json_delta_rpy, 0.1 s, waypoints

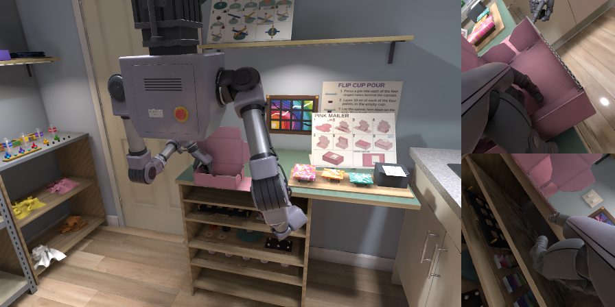R 224 -305 745, 58 7 -81, 64 59 50, 0, tips 33 78 94, 30 143 97, 5 35 74, -11 33 66, -26 33 59. L 345 84 840, 0 7 -100, -1 100 7, 40, tips 15 -9 124, 24 -84 126, 5 -44 74, -11 -40 66, -27 -37 60. Base. Camera -846 -445 1448, 89 29 -36, 29 -96 -4

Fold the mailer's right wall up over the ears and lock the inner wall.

{"right": {"position": {"x": 19.0, "y": 7.2, "z": 5.4}, "rotation": {"roll": -0.1, "pitch": 0.4, "yaw": 0.2}, "thumb": {"thumb_x": 0.0, "thumb_y": 0.1, "thumb_z": -0.4}, "index": {"index_x": 0.4, "index_y": -0.1, "index_z": 0.1}, "middle": {"middle_x": 0.0, "middle_y": 0.0, "middle_z": -0.1}, "ring": {"ring_x": 0.3, "ring_y": -0.3, "ring_z": 0.4}, "little": {"little_x": 0.5, "little_y": -0.1, "little_z": 0.6}}, "left": {"position": {"x": -1.5, "y": 1.0, "z": -6.5}, "rotation": {"roll": 0.7, "pitch": 0.5, "yaw": 0.4}, "grip": 0.44, "thumb": {"thumb_x": 0.3, "thumb_y": -0.7, "thumb_z": 0.4}, "index": {"index_x": 0.0, "index_y": -5.1, "index_z": -0.3}, "middle": {"middle_x": 0.0, "middle_y": 0.0, "middle_z": 0.1}, "ring": {"ring_x": 0.0, "ring_y": 0.0, "ring_z": 0.1}, "little": {"little_x": -0.3, "little_y": 0.1, "little_z": 0.1}}, "base": {"forward": 0.0, "left": 0.4, "turn_left": 0.0}}
